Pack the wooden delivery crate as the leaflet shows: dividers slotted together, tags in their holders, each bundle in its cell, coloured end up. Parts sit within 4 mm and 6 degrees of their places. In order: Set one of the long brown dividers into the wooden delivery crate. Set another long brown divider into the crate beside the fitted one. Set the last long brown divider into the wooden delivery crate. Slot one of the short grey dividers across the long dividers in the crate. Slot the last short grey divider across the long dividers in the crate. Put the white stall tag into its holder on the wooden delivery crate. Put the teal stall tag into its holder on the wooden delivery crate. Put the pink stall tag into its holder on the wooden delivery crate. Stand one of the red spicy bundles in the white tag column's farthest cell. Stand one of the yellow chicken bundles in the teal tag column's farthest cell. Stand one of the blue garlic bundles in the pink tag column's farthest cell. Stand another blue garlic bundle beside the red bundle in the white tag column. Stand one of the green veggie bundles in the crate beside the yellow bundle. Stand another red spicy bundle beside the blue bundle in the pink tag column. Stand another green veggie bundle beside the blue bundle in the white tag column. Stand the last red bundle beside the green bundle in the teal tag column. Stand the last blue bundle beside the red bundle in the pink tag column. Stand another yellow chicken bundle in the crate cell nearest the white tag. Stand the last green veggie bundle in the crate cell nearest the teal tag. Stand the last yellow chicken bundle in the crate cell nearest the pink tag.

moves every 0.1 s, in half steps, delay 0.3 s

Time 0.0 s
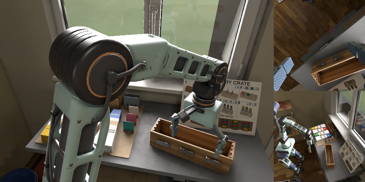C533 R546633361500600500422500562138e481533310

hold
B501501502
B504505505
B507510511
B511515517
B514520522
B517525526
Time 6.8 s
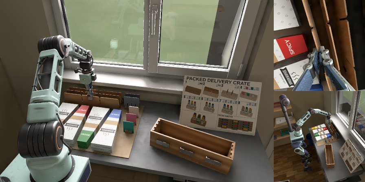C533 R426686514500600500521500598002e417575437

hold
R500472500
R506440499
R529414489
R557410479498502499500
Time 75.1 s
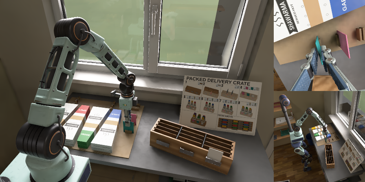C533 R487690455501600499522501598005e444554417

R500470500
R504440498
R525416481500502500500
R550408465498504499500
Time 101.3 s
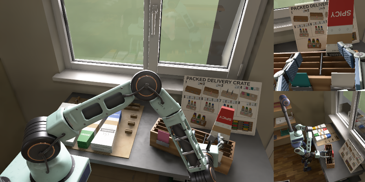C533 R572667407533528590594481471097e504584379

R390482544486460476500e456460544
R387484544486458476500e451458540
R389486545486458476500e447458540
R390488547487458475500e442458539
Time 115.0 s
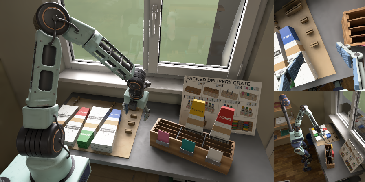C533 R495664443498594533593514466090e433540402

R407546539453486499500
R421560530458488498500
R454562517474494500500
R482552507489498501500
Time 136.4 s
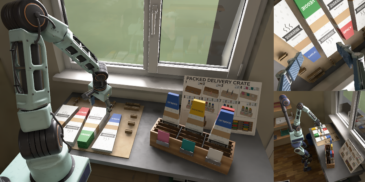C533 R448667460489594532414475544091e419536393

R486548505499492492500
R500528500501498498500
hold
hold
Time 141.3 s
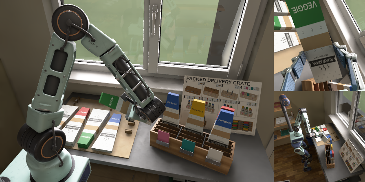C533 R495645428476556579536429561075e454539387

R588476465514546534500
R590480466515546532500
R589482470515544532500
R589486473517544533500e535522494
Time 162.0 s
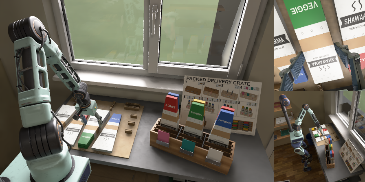C533 R436700466506596526402500522080e406554418

R500472500500502503500
R504442498502506507496
R522424482504520518500
R538424464505532529500
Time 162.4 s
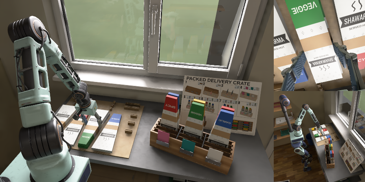C533 R436700466506596526402500522075e406554418

R553430455506540538500
R562436447506542538500
R566442445505542536500e554470456
R566446445505542536500e548480464
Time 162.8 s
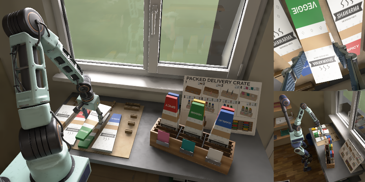C533 R440686462497596528407487535075e412544407

R570450443506542535500e549486470
R573454442507542533500
R573454442507544533500
R574456444507544533500
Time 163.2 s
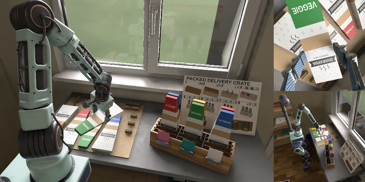C533 R453672450481591537430461560075e425537396

R577458446507544533500
R578460449508544532500
R579460447508544532500
R582462447511544531500
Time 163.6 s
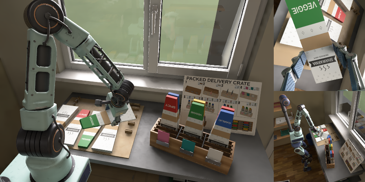C533 R469662437472582550465443574075e435535391

R582464450512544530500
R584464451511544531500e566526506
R584466454512544530500e566528503
R590468453512546530500e568530494
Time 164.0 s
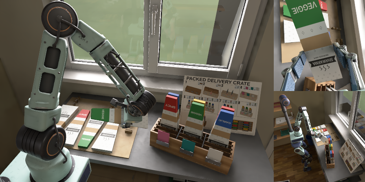C533 R486653425473571565506434575075e447538392

R591468454514544528500e567530486
R591470454515544529500e565528482
R593472458516544528500e560528478
R597472459516544528500e555528475
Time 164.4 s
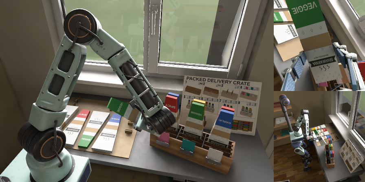C533 R504645414482559579545434560075e462544392

R598474462516542528500e548520461
R601476462516542528500e541514451
R604478464516542528500
R606480468518542529500
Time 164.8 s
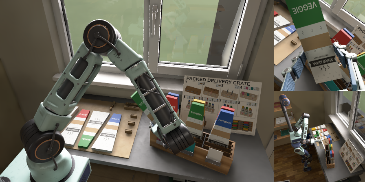C533 R525639404497547588574442534075e475551387

R608484472519542528500
R608488475519542528500
R608494482519540528500
R613500489519540530500e532532492
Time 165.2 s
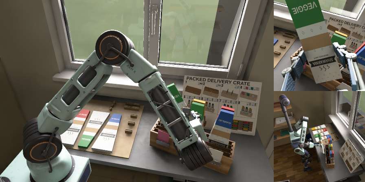C533 R547634396515537592591458502075e485555378

R608514501519538530500e529534502
R596526514516536528500
R564532525511524516500
R535532530504512508500
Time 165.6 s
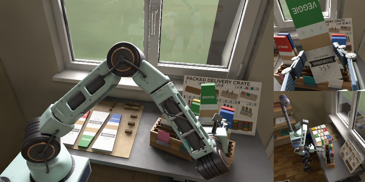C533 R570633391534529590594481471075e492562374

R512520520
R501508511
hold
hold
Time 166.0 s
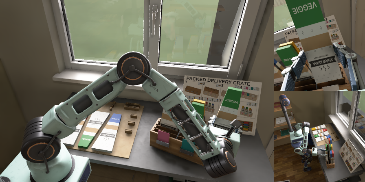C533 R585639395545526585589498454075e496568375

R509516517501500498500
R517532531
R515542527
R505542514
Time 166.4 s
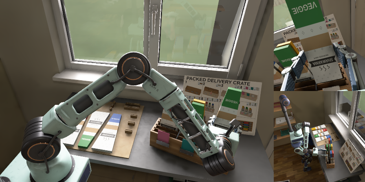C533 R586640396545527585588498453075e496568376

R500546503e515530507
R500554500e519538505
R502570501e524548501
R500582500e528556496
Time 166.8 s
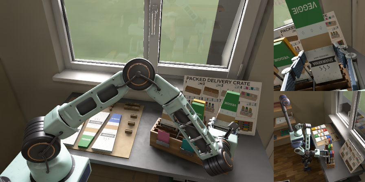C533 R588648401545526585589498454075e500574377

R498580499e524556498
R498570499500502500500e519548495
R500552500e514536495
R500532500
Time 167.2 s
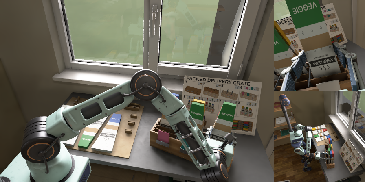C533 R589663401545526585589498454075e505584377

R497514500
R498504499
R500500500
hold
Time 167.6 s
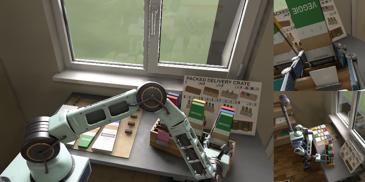C533 R589675401546526585588498453075e508592376

R500500500500500500522
hold
R500500500
hold
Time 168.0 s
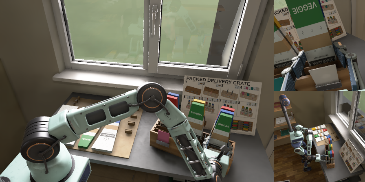C533 R588675401546526585588498453075e508593376

hold
hold
R486492476
R469482455499500502500
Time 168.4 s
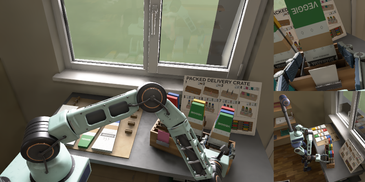C533 R588675401546526585588498453097e508593376

R443462459493500509500
R420448479485502519500e454408530
R404446509480502522500e431394553
R396454536478500526500e413392559
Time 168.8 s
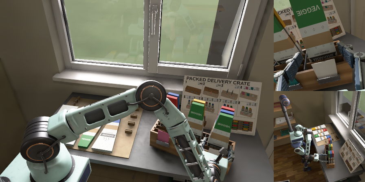C533 R584672395546527585588499453097e508590375

R392466551478498528500e405400558
R391474555478496526500e399412548
R389482558476494524500e394420539
R390490557477494523500e394430529
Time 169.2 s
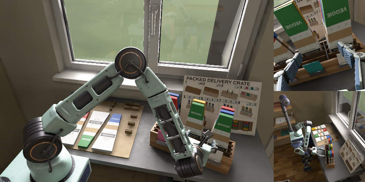C533 R563662398542546578586507450097e494568384

R386496559477492523500e394438519
R389500555477492520500e398446507
R387502557475490519500e398450497
R386506556477490517497e404456486
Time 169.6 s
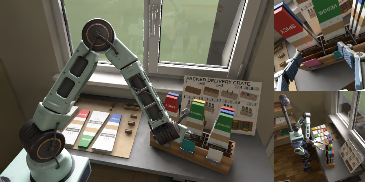C533 R540658411530565570586514450097e471550393

R387510551478490516500e415466479
R388512550476488514500
R388512550475488513500
R387514551475488513500
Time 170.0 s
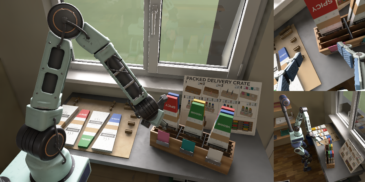C533 R515659423517579559586517453094e449539393

R386516549476488512500
R385518547477488510500
R385518547477488510497e446504521
R388520547475488509500e439512536
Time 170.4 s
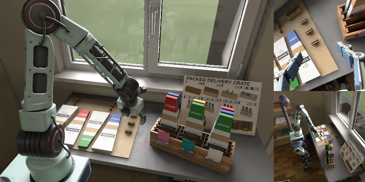C533 R491663434504590544588517457094e434534388

R388520547475488506500e434518540
R386520546475488506500e428524543
R387520544476488504500
R387524544475488503500
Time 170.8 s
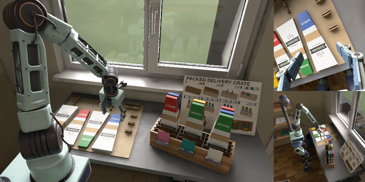C533 R466667445495596527591515462091e422535391

R388524543473490502500
R387526544473488502500
R392528545474488500500
R393532543473488499500
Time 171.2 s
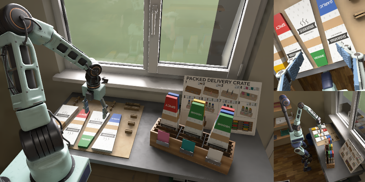C533 R441671455492599507594510468091e405541401

R403546541473490499500
R417560535476490499500
R453560522484494501500
R485550506
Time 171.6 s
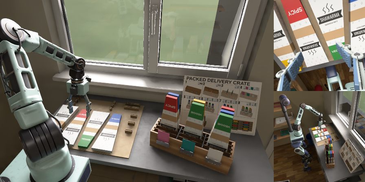C533 R418678465494599485597502475091e389555412

R500528500
hold
hold
hold
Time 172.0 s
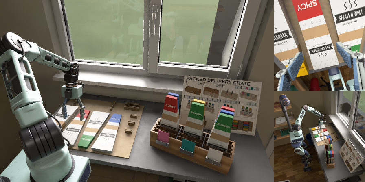C533 R409690469495596474598499479091e383570422

hold
hold
R500520500
R500540500
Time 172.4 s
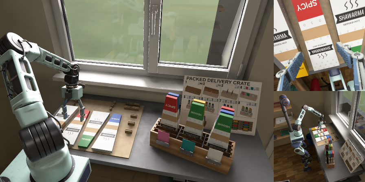C533 R409690469495597475598500478091e383570422

R500548500
R500544500
R500540500
R500534500
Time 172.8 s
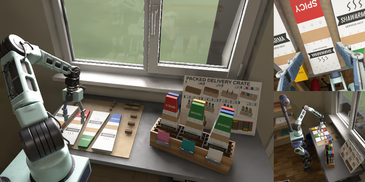C533 R409695469495597475598500478091e383572424

R500520500
hold
R500500500
R500500500500500500481
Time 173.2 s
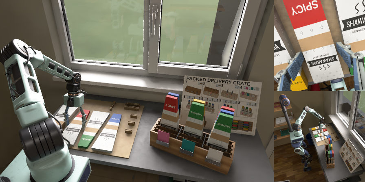C533 R409704469495597475598500478091e383578427

hold
hold
hold
hold
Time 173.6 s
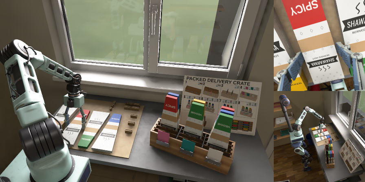C533 R409704469495597475598500478086e383578428

hold
hold
hold
R500472500
